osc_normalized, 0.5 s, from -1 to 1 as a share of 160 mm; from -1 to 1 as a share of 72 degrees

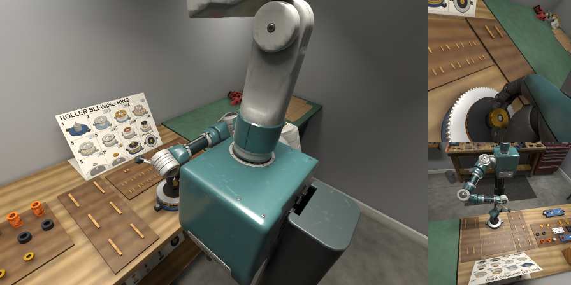R 417 -131 91, 1 0 -100, 48 -88 1, 23, tips 8 28 123, 24 63 124, 8 70 125, -10 40 59, -21 40 54. Base. Camera -78 294 757, 49 -66 -57, -75 -65 11

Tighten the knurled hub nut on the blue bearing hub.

[-0.001, -0.001, 0.002, -0.001, -0.001, -0.012, 0.82, -0.043, -0.155, 0.074, 0.013, 0.063, 0.024, 0.006, 0.090, 0.040, 0.000, 0.003, -0.008, -0.004, 0.006, -0.005, 0.000, 0.000, 0.000]
